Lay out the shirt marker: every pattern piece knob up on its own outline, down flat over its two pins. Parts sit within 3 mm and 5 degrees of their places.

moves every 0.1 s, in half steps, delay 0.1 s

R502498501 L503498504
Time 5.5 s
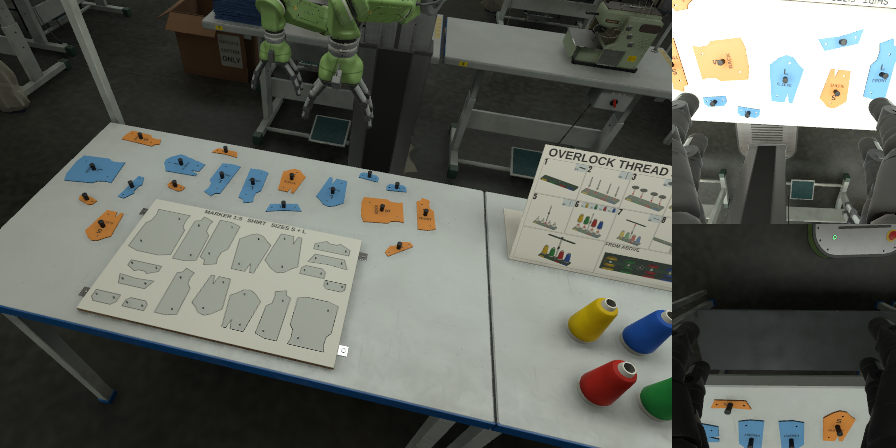C549 R459674548500600500599500484126t518426647i518574647m482574647r482426647e513637598 L507635453500600500401500516126t518574647i518426647m482426647r482574647e554585513

Rt500506500i500494500m500494500r500506500 L519502507
Rt500512500i500489500m500489500r500511500 L541508516497500501500
R498498499500502500500t500511500i500489500m500489500r500511500 L570514526495500502500
R493496492500506500500t500509499i500489499m500489499r500511499 L594518535495500502500
R487494487502510501500t500506500i500489500m500489500r500511500 L609522541496500500500
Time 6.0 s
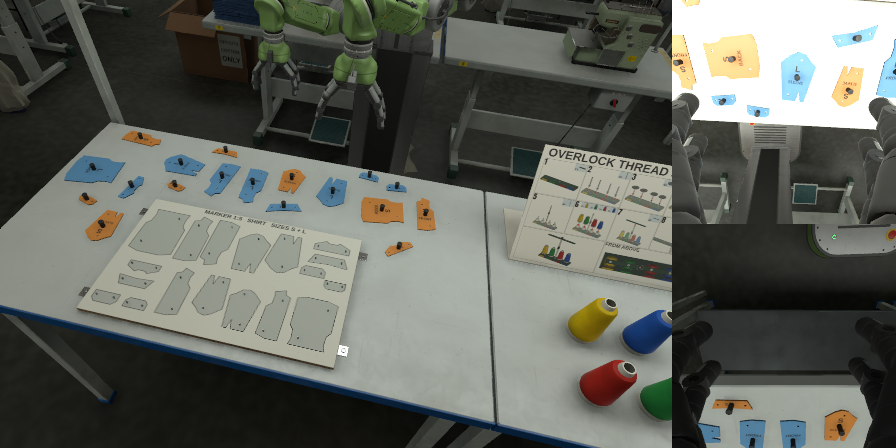C549 R458674547501600500598499482106t518439647i518561647m482561647r482439647e512636597 L520638458499600497401499516126t518574647i518426647m482426647r482574647e564600520

R473490469504522500500t500505500i500489500m500489500r500511500 L621526544494500499500
R457484452505532498500t500506500i500488500m500488500r500512500 L631530547494500499500
R452480439508542497500t500507500i500489500m500489500r500511500 L639534548494500499500
R460474427509558495500t500508500i500489500m500489500r500511500 L651536552494500499500
R475468419510570494500t500508500i500488500m500488500r500512500 L660536555492500498500
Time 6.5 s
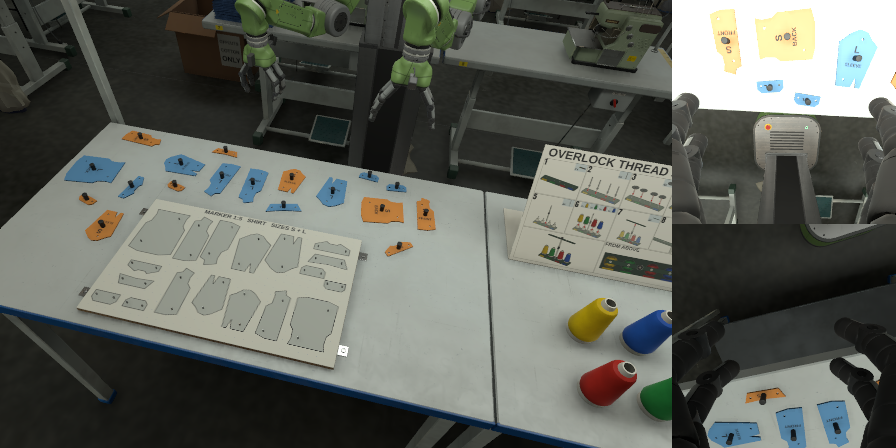C549 R448670533505600507586499449080t518449647i518544647m482544647r482456647e497630582 L556647471497599489401499516126t518574647i518426647m482426647r482574647e588618540

R506460420511578492500t500508500i500488500m500488500r500512500 L654534554492500498500
R535456424509580491500t500509500i500488500m500488500r500512500 L638532550494500499500
R560458429506582487500t500509500i500488500m500488500r500512500 L602524537496500498500
R570462434504580487500t500511500i500488500m500488500r500512500 L567516522498500499500
R567466441502568487500t500512500i500493500m500493500r500507500 L532508511
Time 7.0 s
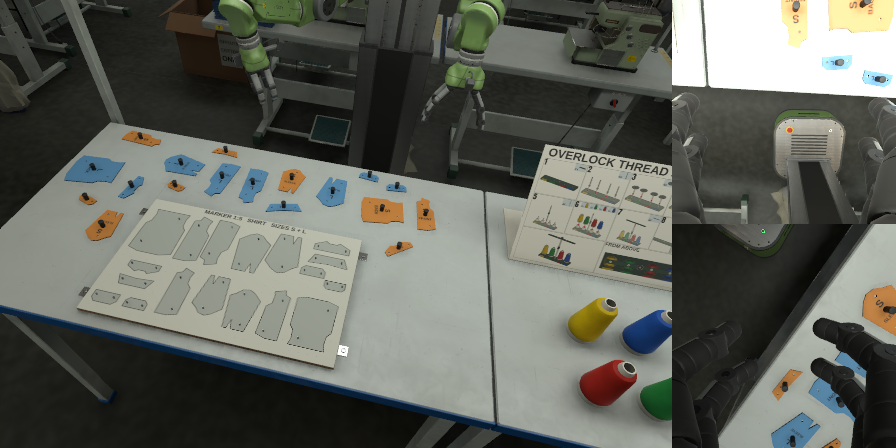C549 R456660514519598507534500406052t518461647i518529647m482529647r482471647e490615570 L586653481496598482401499517126t518574647i518426647m482426647r482574647e601627558

R557472452501552489500t500512500i500494500m500494500r500506500 L509504504
R537478471500532491500t500512500i500496500m500496500r500504500
R517486488498516495500t500502499i500495499m500495499r500505499
Rt500506498i500488497m500488497r500512497
R504496502t500504500i500499500m500499500r500501500
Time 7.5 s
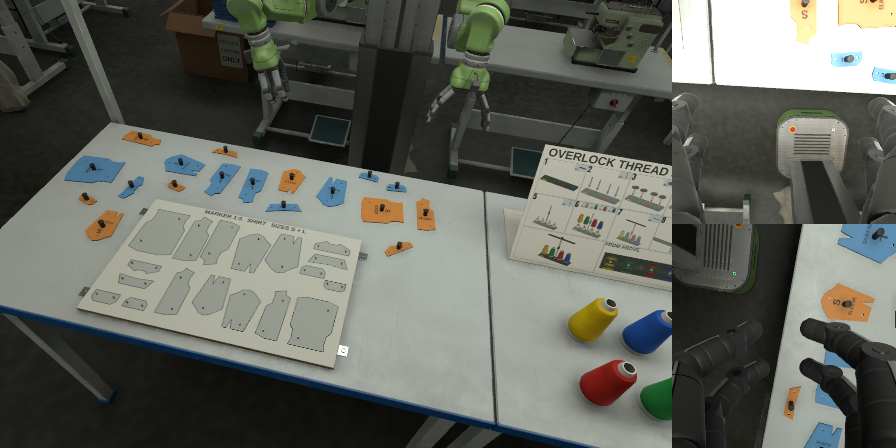C549 R467655505527596500500500400029t518475646i518520646m482520646r482480646e491612567 L588654481497598483401500517126t518574647i518426647m482426647r482574647e602628560

Rt500506499i500495498m500495498r500505498
Rt500499501i500505501m500505501r500495501
Rt500501500i500501500m500501500r500499500
Rt500500501i500504502m500504502r500496502
Ri500503501m500503501r500497501
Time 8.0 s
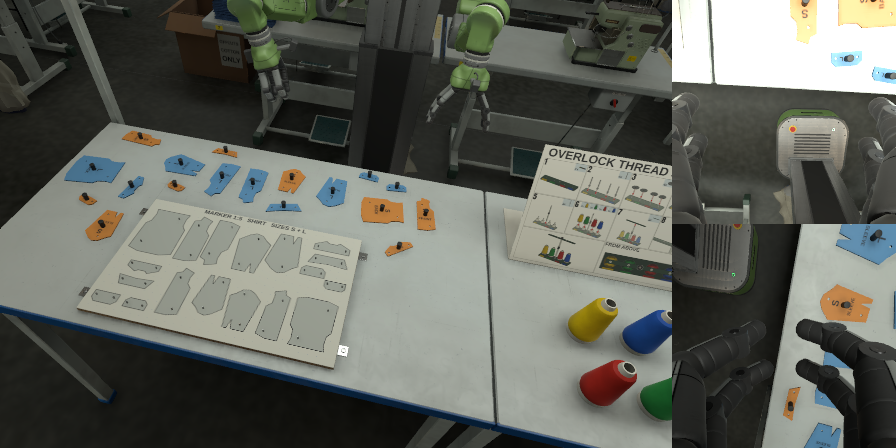C549 R467654504528596500500500400022t518480646i518518646m482518646r482482646e491612567 L588654482497598483401500517126t518574647i518426647m482426647r482574647e602628560

R500498504 L503498504
Ri500501500m500501500
hold
hold
hold
R502502501 L502504501
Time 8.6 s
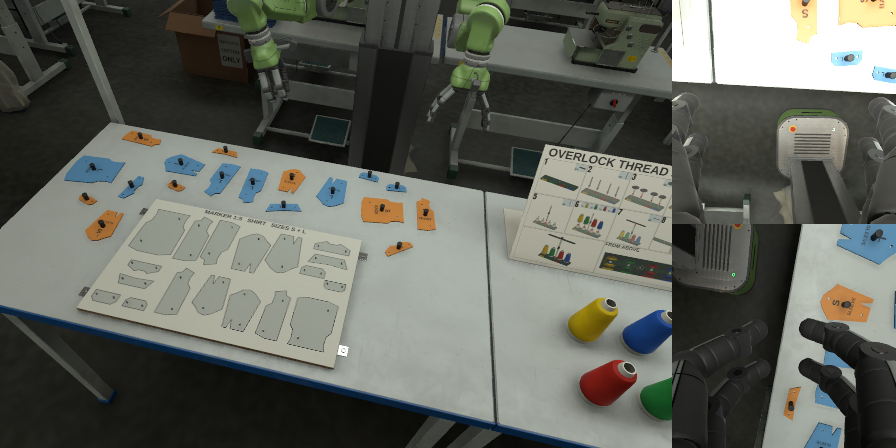C549 R467654505528596500500500400024t518480647i518520647m482520647r482480647e491612568 L589654482497598483401500517126t518574647i518426647m482426647r482574647e602628560

R502514501e500512500 L502514501e499514497
R503526504e500526500 L501526503e498528499
R503540504e500540500 L501538503e500538500
R501548503e500550500 L501548503e500546500
R501548503e500550500 L502548501e500548500
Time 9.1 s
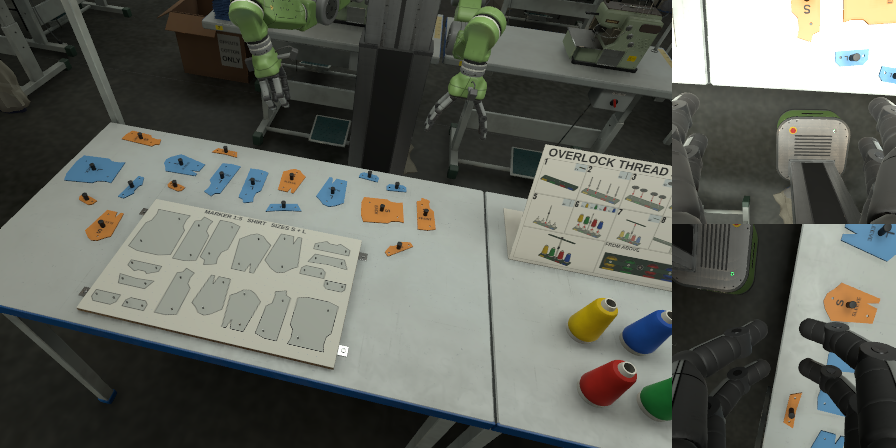C549 R467663505528596500500500400024t518480647i518520647m482520647r482480647e491620568 L589663482497598483401500517126t518574647i518426647m482426647r482574647e602636561

R500544500e500546500 L502544501e498546499
R500540500e499542497 L501540503e498542499
R501538503e500540500 L501540503e498540499
R501536503e500538500 L502538501e498540499
R501536503e500538500 L502538501e499540497
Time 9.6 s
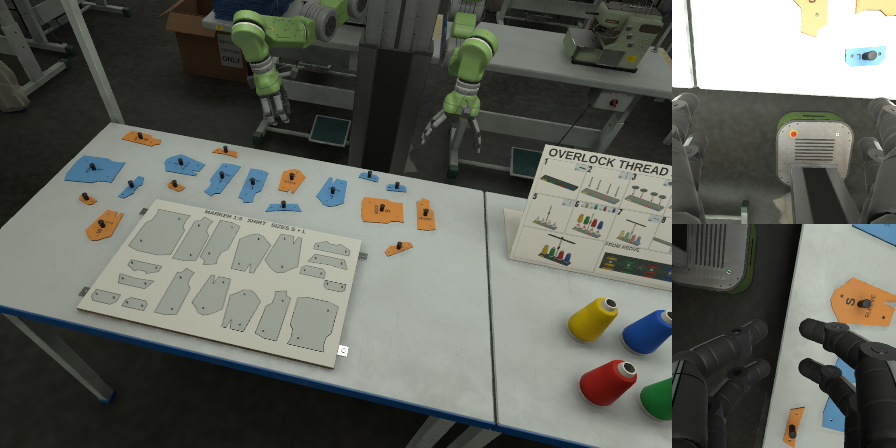C549 R467675505528596500500500400024t518480647i518520647m482520647r482480647e491632568 L589675482497598483401500517126t518574647i518426647m482426647r482574647e602648561

R502536501e500540500 L501538503e498538499
R502536501e500540500 L501536503e500538500
R501538503e500540500 L501536503e498540499
R501536503e500538500 L502536501e499538497
R501526503e500530500 L502528501e498532495
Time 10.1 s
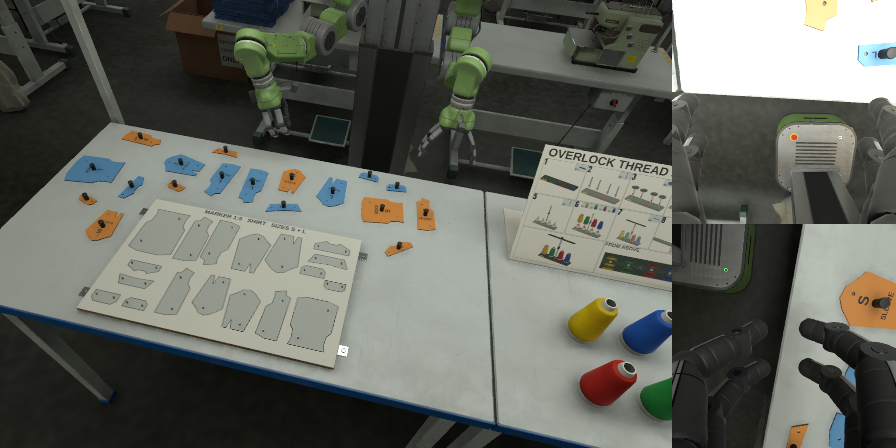C549 R467686505528596500500500400024t518480647i518520647m482520647r482480647e491643568 L589685482497598483401500517126t518574647i518426647m482426647r482574647e602658560

R502512501e499518497 L501514503e498520495
Re501504498 Le498506499
R501500503e499500497 Le498500499
Re500502500
hold
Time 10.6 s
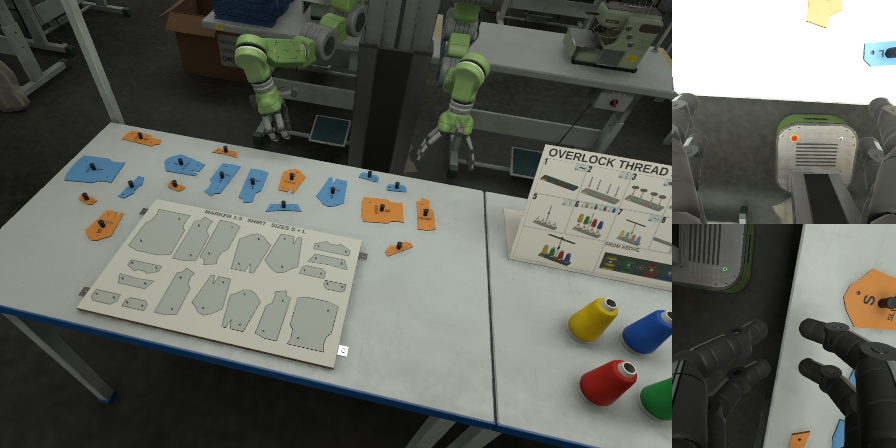C549 R467688505528596500500500400024t518480647i518520647m482520647r482480647e491645568 L589687482497598483401500517126t518574647i518426647m482426647r482574647e602661560

hold
B500499504
B501496515
B503493529
B504490543
B505487555
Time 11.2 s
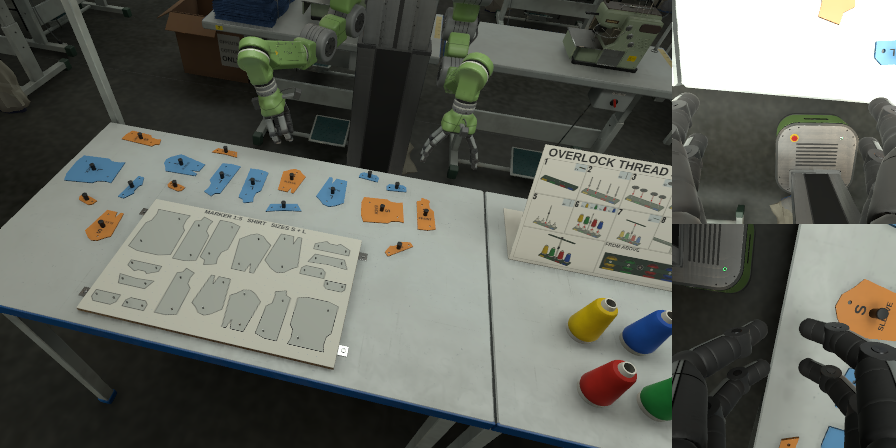C549 R471687499528596502506500400024t518480647i518520647m482520647r482480647e491645562 L594687484498598482401500511126t518574647i518426647m482426647r482574647e603661563

B506485564
B506484569
B506483571
B506483570
B506484567
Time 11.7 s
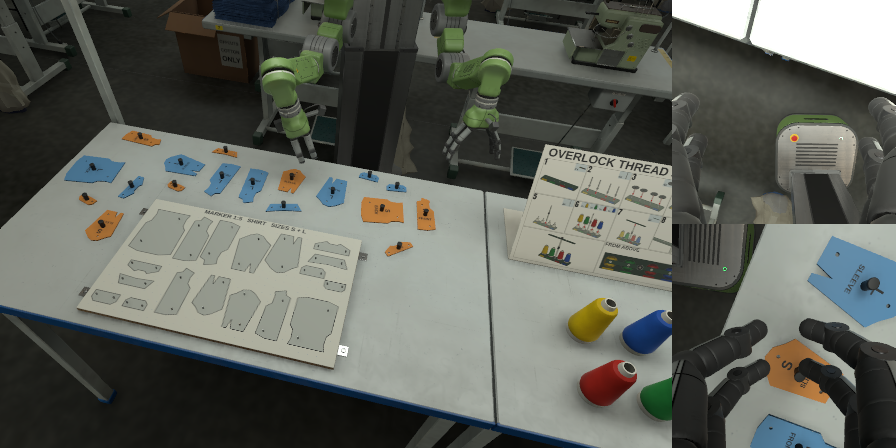C549 R491688478526596509531500405024t518480647i518520647m482520647r482480647e495645543 L614687494502598483401500485126t518574647i518426647m482426647r482574647e603661573

B506486561
B505488551
L502500501 B503491539
B502494526
B501497511
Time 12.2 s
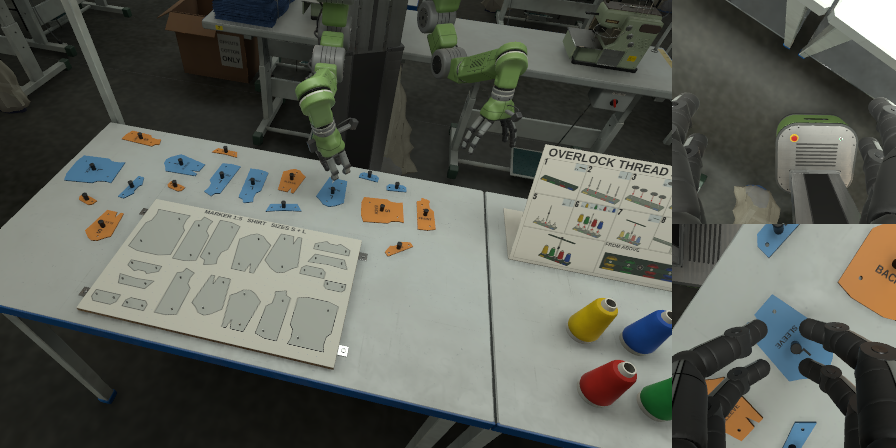C549 R511688465524596514549500413024t518480647i518520647m482520647r482480647e501645531 L628687504506598483406500466126t518574647i518426647m482426647r482574647e602661580

hold
hold
hold
hold
R500502500
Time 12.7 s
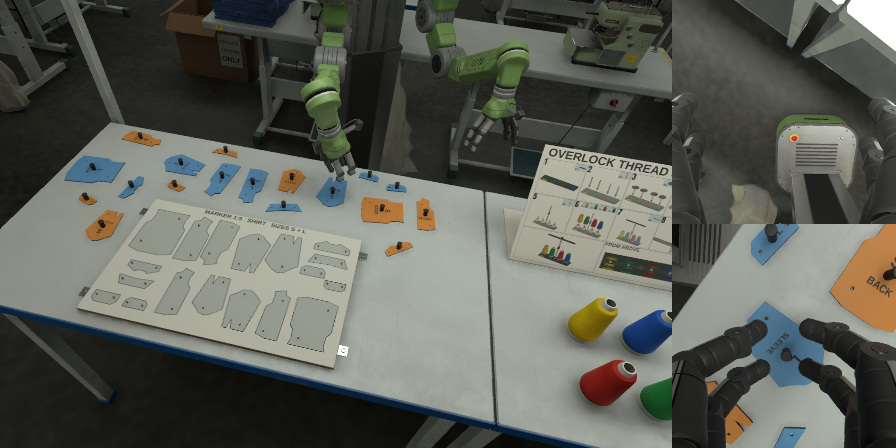C549 R512688465524596514550500413024t518480647i518520647m482520647r482480647e501645531 L629687505506598483406500465126t518574647i518426647m482426647r482574647e601661580

R498508499
R496520498500502500500
R496528498e498516499
R496528500e499510502
R497520501e499508502
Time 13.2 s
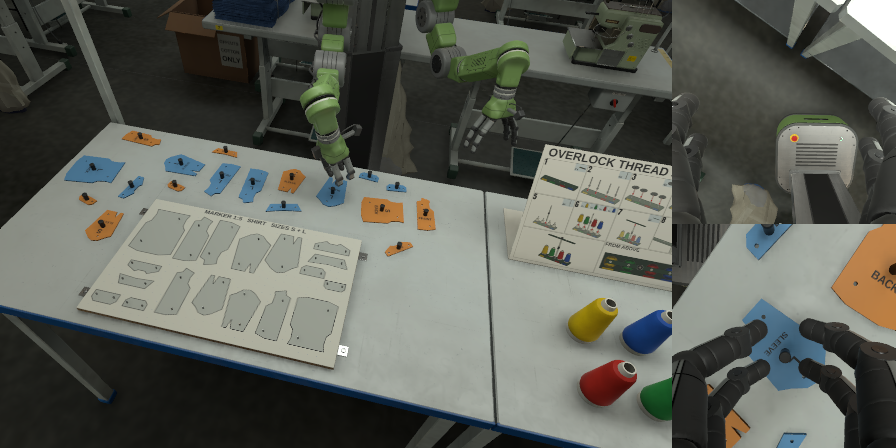C549 R511693464524596514549500413024t518480647i518520647m482520647r482480647e501648531 L629687505506598483406500465126t518574647i518426647m482426647r482574647e601661580

R501512503
hold
hold
hold
R499510502
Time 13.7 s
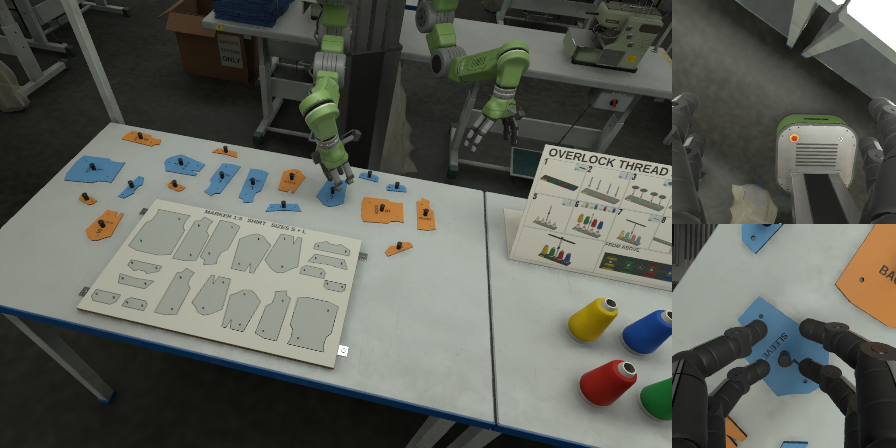C549 R511695464524596514549500413024t518480647i518520647m482520647r482480647e501649531 L629687505506598483406500465126t518574647i518426647m482426647r482574647e601661580

R499524502e499508502
R500526500e501506503
R499522502t500503500i500497500m500497500r500503500
R499514502t500505500i500495500m500495500r500505500
R499508502t500505500i500495500m500495500r500505500
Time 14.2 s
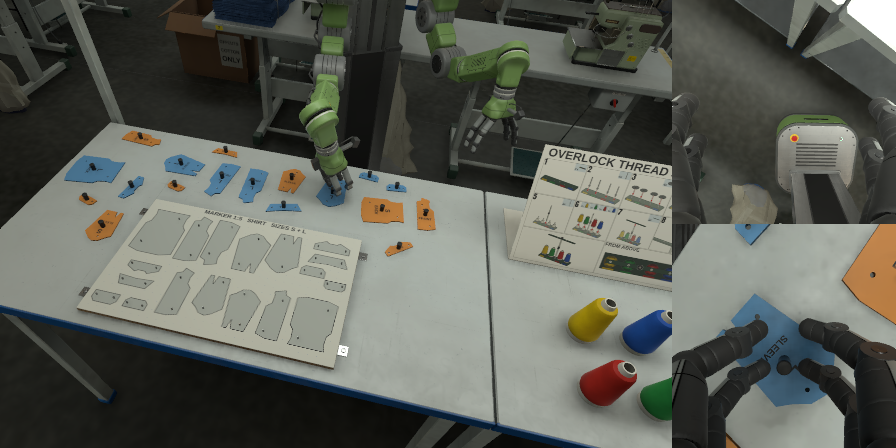C549 R511701464524596514549500413022t518481647i518519647m482519647r482481647e501651531 L629687505506598483406500465126t518574647i518426647m482426647r482574647e601661580

R499504502t500505500i500495500m500495500r500505500
Rt500505500i500495500m500495500r500505500
Rt500505500i500495500m500495500r500505500
Rt500505500i500495500m500495500r500505500
Rt500505500i500495500m500499500r500501500
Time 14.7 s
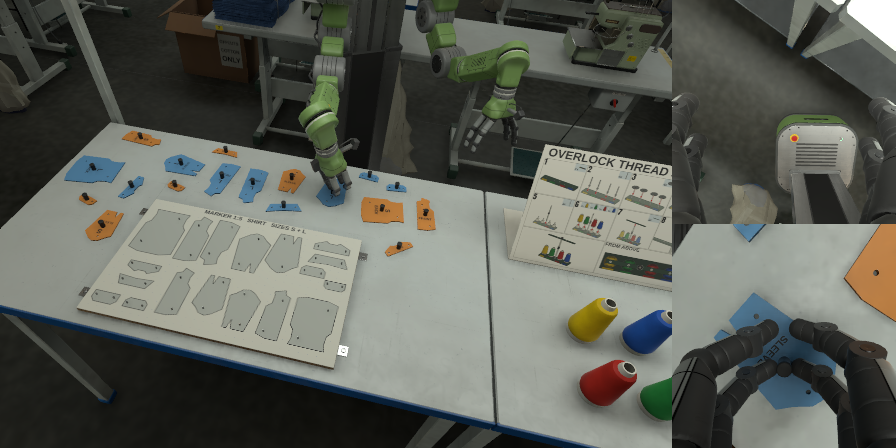C549 R511702463524596514549500413006t518489647i518511647m482513647r482487647e501651531 L629687505506598483406500465126t518574647i518426647m482426647r482574647e601661580

Rt500505500i500495500r500500499
Rt500504500i500495500m500500499
Rt500502498i500495497m500492497r500508497
Rt500507496i500489494m500485494r500516494
Rt500502498i500496497m500492498r500508498
R501496503m500493498
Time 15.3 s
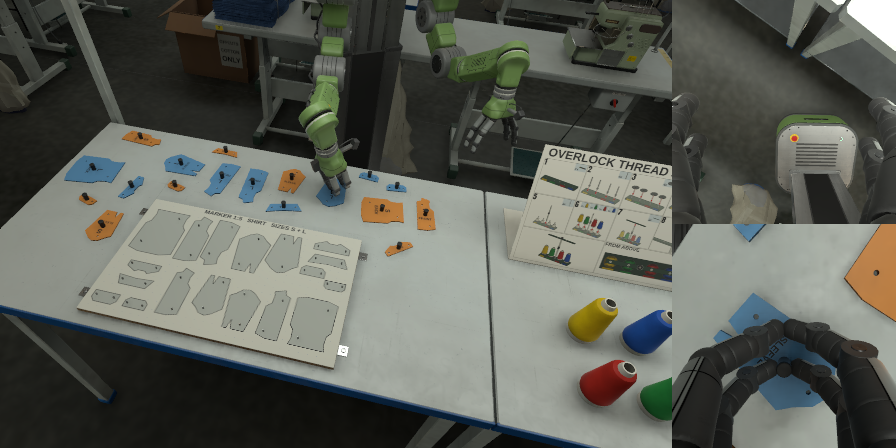C549 R511702463524596514549500413000t518494646i518506646m482511647r482488647e501651531 L629687505506598483406500465126t518574647i518426647m482426647r482574647e601661580

R501482503
R500464500
R496448496500494500500t500502499
R490442493500486500500
R489456490500482500500
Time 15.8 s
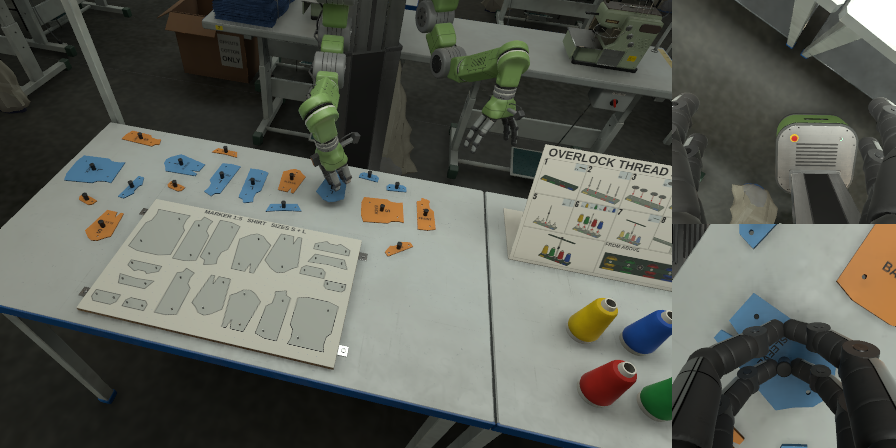C549 R510695463524596514551500414000t518494646i518507646m482512647r482488647e501647530 L629687505506598483406500465126t518574647i518426647m482426647r482574647e601661580

R491474491500484500500i500497499
R494488495500490500500
hold
hold
hold
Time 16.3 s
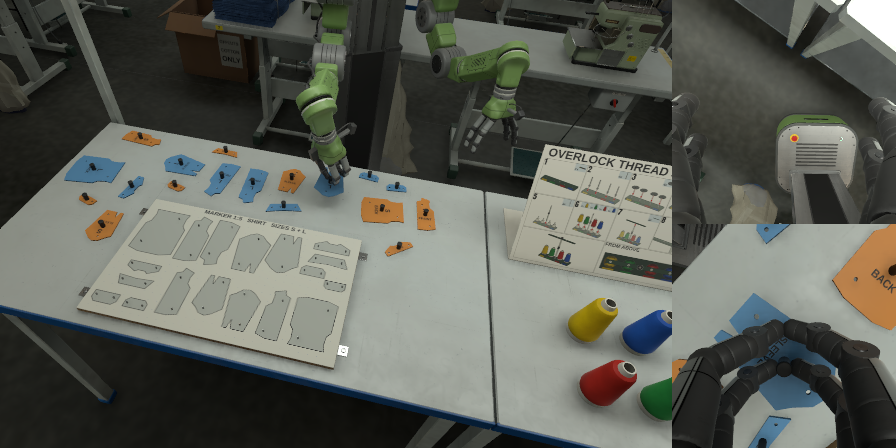C549 R508689461522596517560500420000t518494646i518507646m482512647r482488647e500640526 L629687505506598483406500465126t518574647i518426647m482426647r482574647e601661580

hold
R498498499500496500500
R494498495500488500500
R484498483500472500500
R473498469500454500500
R462498459500438500500
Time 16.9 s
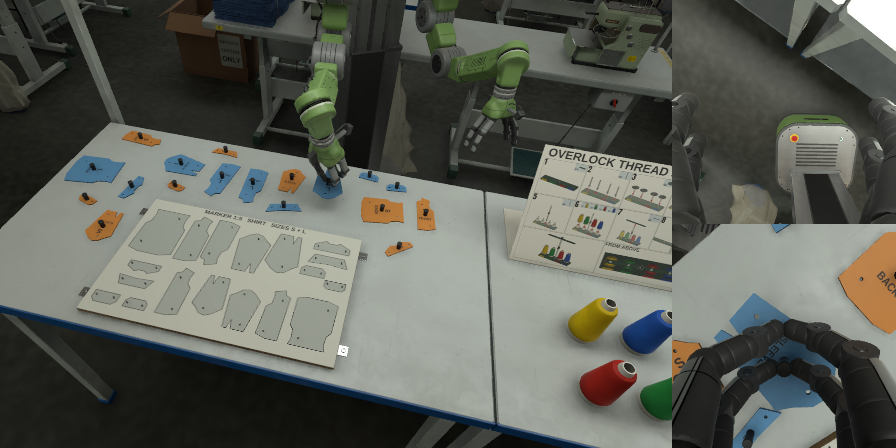C549 R506689458519596520572500430000t518494646i518507646m482512647r482488647e500638523 L629687505506598483406500465126t518574647i518426647m482426647r482574647e601661580

R457498452498428499500e493466432
R454498448497424501500e495482433
R453498450497422501500
R455496451499420502500
R455496451499420502500
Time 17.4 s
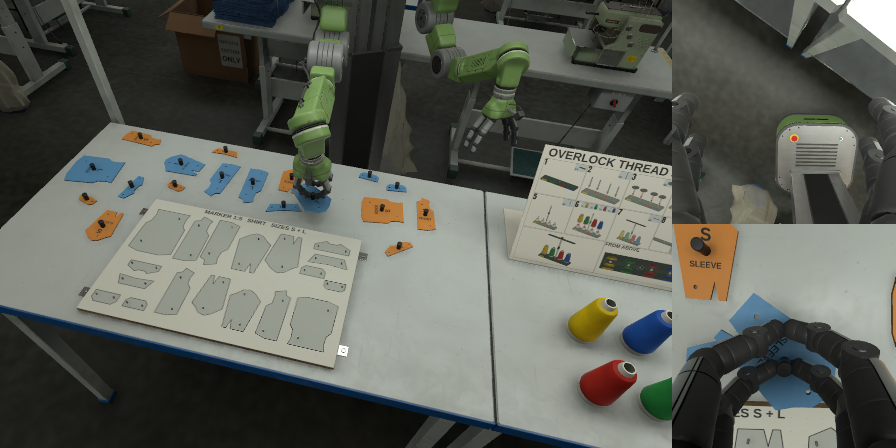C549 R492689443500596529600500501000t518494646i518507646m482512647r482488647e498627502 L629687505506598483406500465126t518574647i518426647m482426647r482574647e601661580

R455498451497420501500
R453498450497420501500
R453498450497422501500
R453498450497422501500
R455498451497420501500
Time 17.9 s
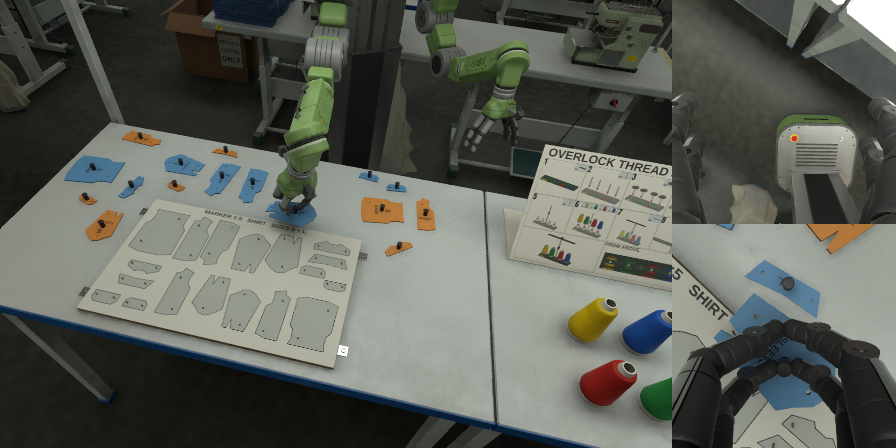C549 R479689430483596523578499563000t518494646i518507646m482512647r482488647e497622493 L629687505506598483406500465126t518574647i518426647m482426647r482574647e601661580

R454498453497420501500
R452498452497420501500
R452498452497422501500
R452498452497420501500
R452498452496420500500
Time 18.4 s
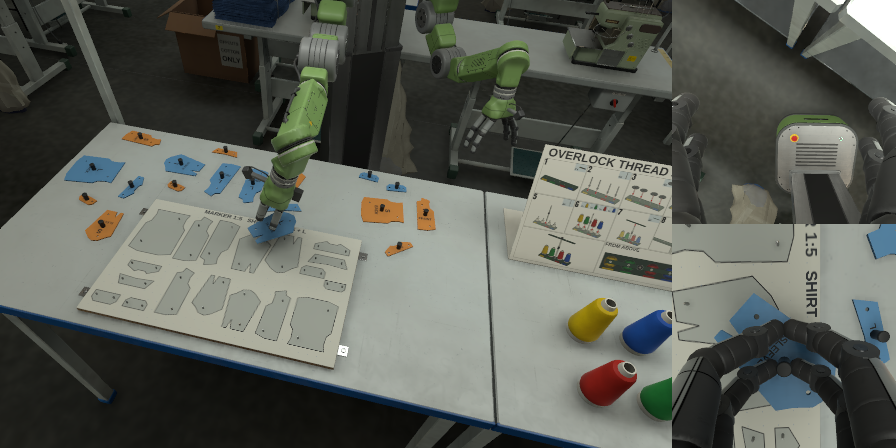C549 R466689416472596505513499599000t518494646i518507646m482512647r482488647e494620489 L629687505506598483406500465126t518574647i518426647m482426647r482574647e601661580

R451502454496422500500
R455506456496428500500
R464516464497442501500
R474526476497458501500
R488526488496476500500
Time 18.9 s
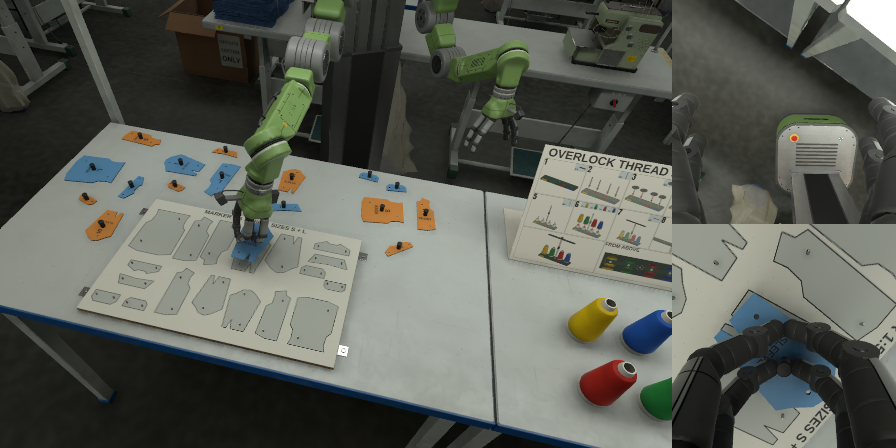C549 R454693403475596486449499586000t518494646i518507646m482512647r482488647e486620487 L629687505506598483406500465126t518574647i518426647m482426647r482574647e601661580

R496520496
R499510502
hold
R502498505500500500500
hold
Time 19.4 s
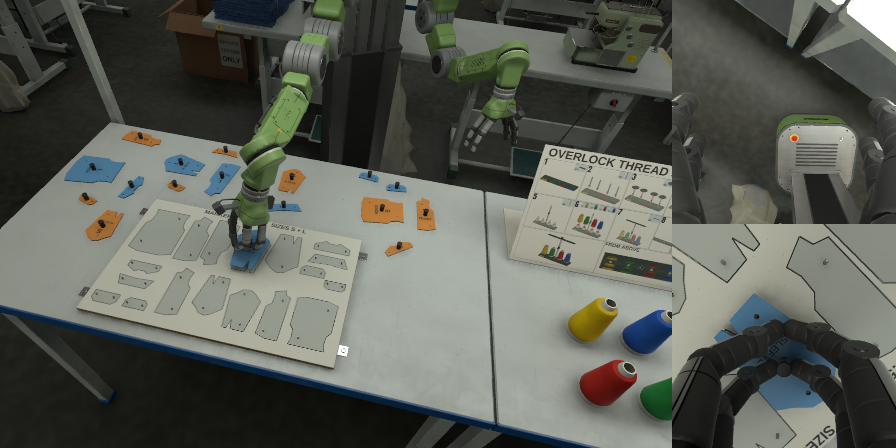C549 R453696402476596484445500584000t518494646i518507646m482512647r482488647e486622487 L629687505506598483406500465126t518574647i518426647m482426647r482574647e601661580

R501498503
hold
R504498502499500502500
R505500503e505512503
R503500504499498502500e504518502
R501502503
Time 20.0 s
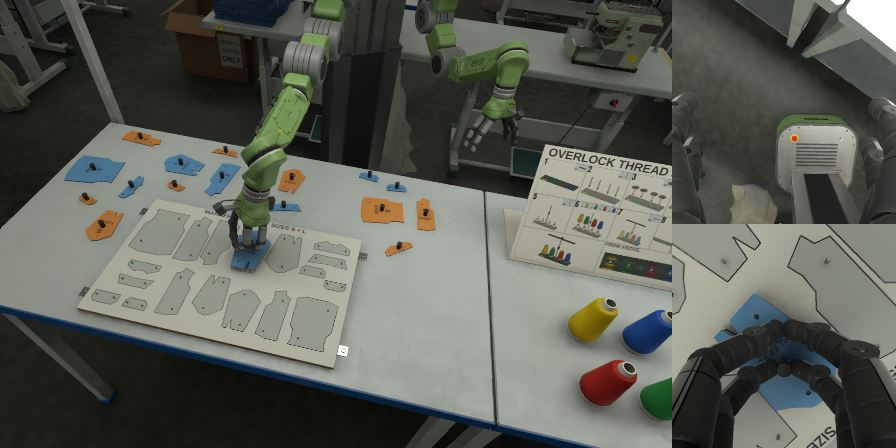C549 R454696402475595484445500584000t518494646i518507646m482512647r482488647e486624487 L629687505506598483406500465126t518574647i518426647m482426647r482574647e601662580

R501504503
R502506505
R502506505
R501506503
R501504503t500498500i500501499m500497498r500504498
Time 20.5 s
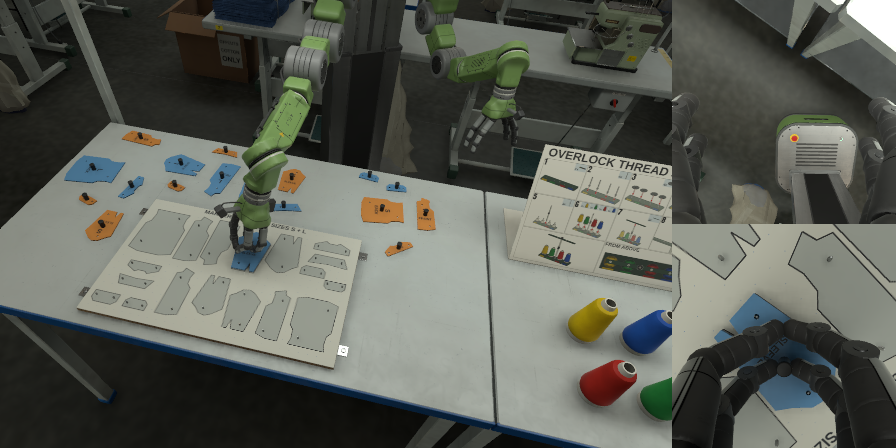C549 R454698402475595483445500583000t518494646i518507646m482512647r482488647e486625487 L629687505506598483406500465126t518574647i518426647m482426647r482574647e601662580

Rt500491500i500508500m500503499r500497499
Rt500487501i500512501m500508500r500493500
Ri500512501m500508500r500492500
hold
Rr500497500
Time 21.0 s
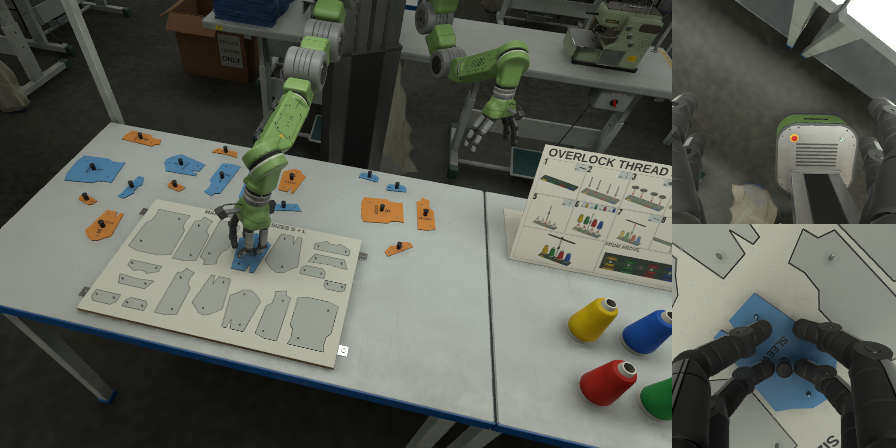C549 R454699402475595483445500583021t518481647i518518646m482519647r482482647e486626487 L629687505506598483406500465126t518574647i518426647m482426647r482574647e601662580

Rm500501500
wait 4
R502496505
hold
R502496505
hold
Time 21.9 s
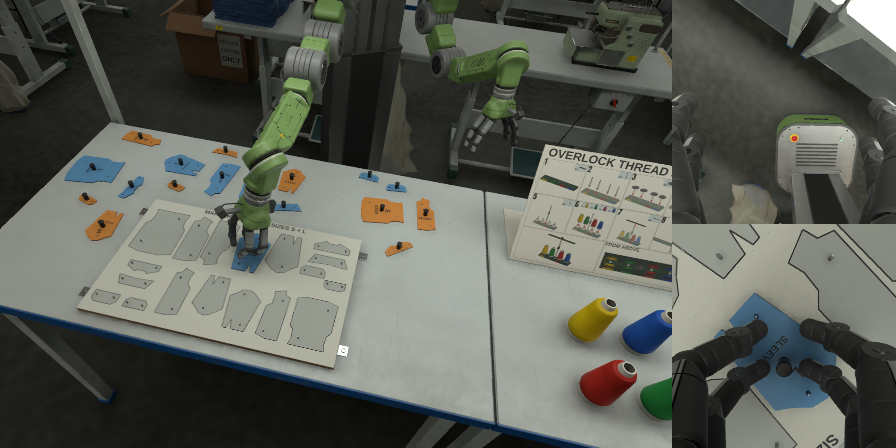C549 R454699402475595483445500583024t518480647i518520646m482520647r482480647e486626487 L629687505506598483406500465126t518574647i518426647m482426647r482574647e601662580

hold
R503484504e502504501
R502470505e503508504
R505458512e506518514
R512454526499496502500e511530528
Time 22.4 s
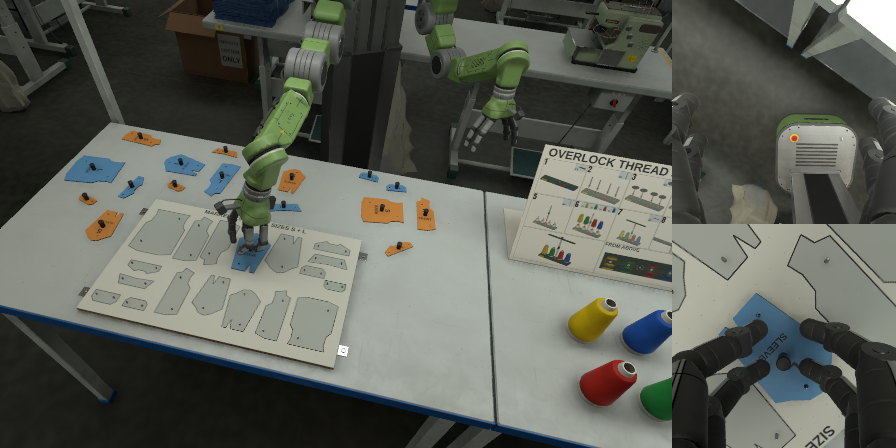C549 R454693403475595483445500583024t518480647i518520646m482520647r482480647e487628489 L629687505506598483406500465126t518574647i518426647m482426647r482574647e602662580

R522464551498492504500e518550554
R531480573497488505500e525560577 Le501500498
R537490592497484505500e529576595
R543496602496480507500e531574604
R546504605496480507500
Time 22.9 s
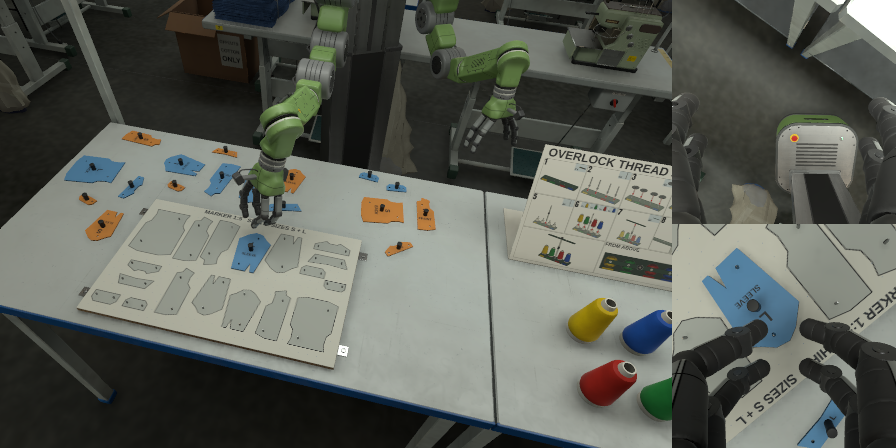C549 R461688420473594477436501577024t518480647i518520646m482520647r482480647e492642506 L629687505506598484406500465126t518574647i518426647m482426647r482574647e602662580

R543506604496482504500
R537514587498484504500
R528524565498488504500
R515526537
R505524516502498501500
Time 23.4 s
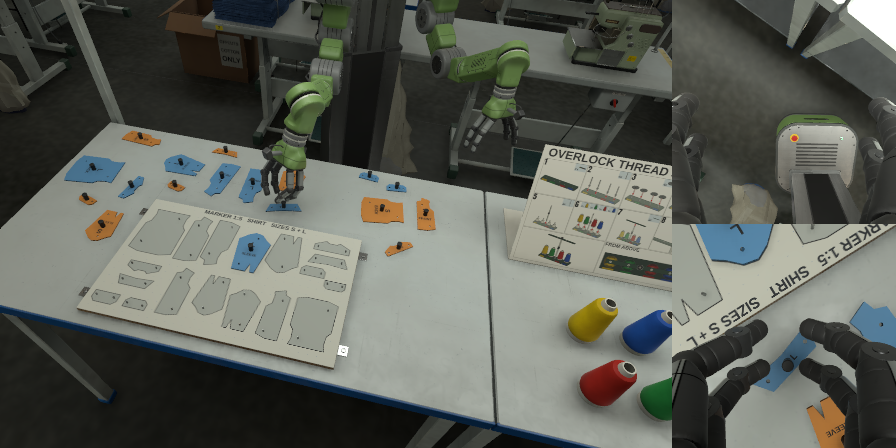C549 R471692442473591469425501567024t518480647i518520646m482520647r482480647e499656535 L629687505506598483406500465126t518574647i518426647m482426647r482574647e602662580

R502514505
hold
hold
hold
R499512502
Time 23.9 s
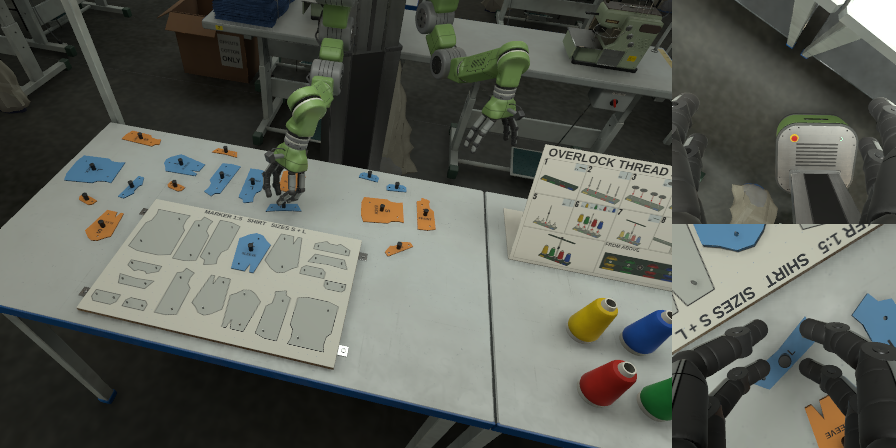C549 R471694443473591470425500566024t518480647i518520646m482520647r482480647e499657536 L629687505506598483406500465126t518574647i518426647m482426647r482574647e602662580

R499526502500498500500
R499528502
R499522502t500504500i500498500m500497500r500503500
R499514502498500499500t500506500i500495500m500495500r500505500
R501510503m500495500r500505500
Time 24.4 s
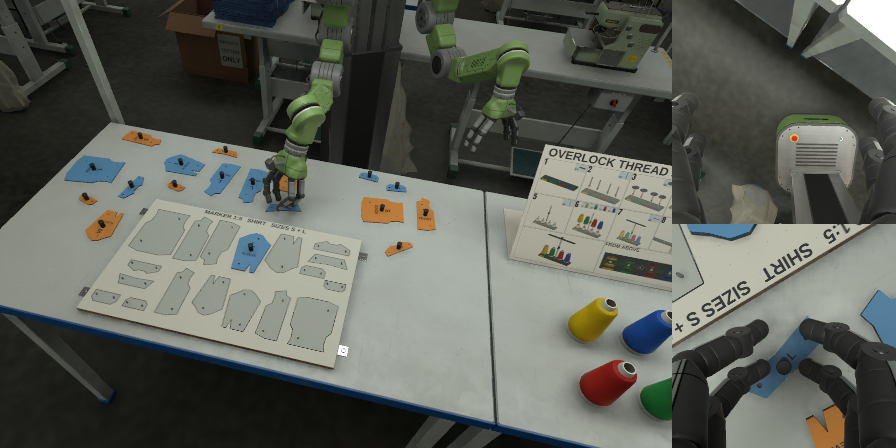C549 R471700443473591469425500566019t518483647i518519646m482518647r482482647e499659537 L629687505506598483406500465126t518574647i518426647m482426647r482574647e602662580

Rt500506500i500495500m500495500r500505500
Rt500506500i500495500m500495500r500505500
Rt500506500i500495500m500495500r500505500
Rt500506500i500495500m500494500r500506500
R499498502t500505500i500495500m500499500r500501500
